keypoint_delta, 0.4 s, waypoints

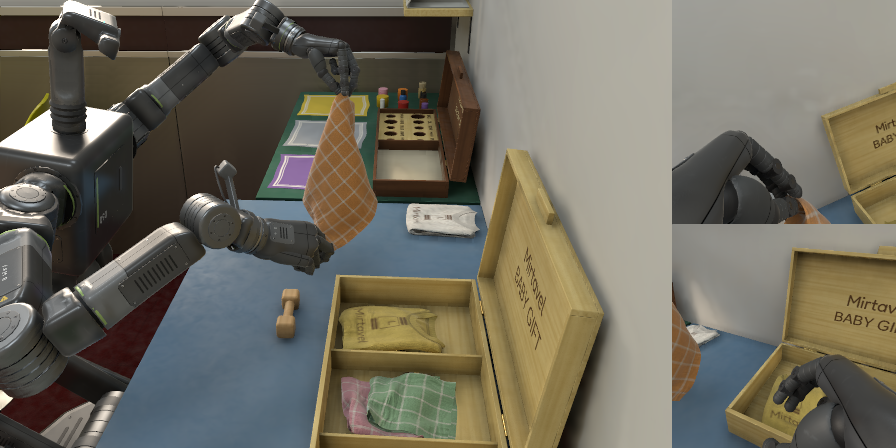R -64 575 967, 11 82 56, 99 -15 1, 34, tips 15 22 124, 24 71 126, 6 71 126, -10 40 66, -21 39 59. L 11 369 1254, 37 83 -42, -90 43 7, 0, tips 13 -39 125, 24 -48 125, 6 -52 125, -10 -43 55, -22 -42 51. Base. Camera 1561, -1 47 88, 100 1 0

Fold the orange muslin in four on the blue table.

R499499500t500500500i500500500m500500500r500500500l500500500 L499499500495502500503499500t504480493i497507497m499509496r500500501l500500500 B443517500
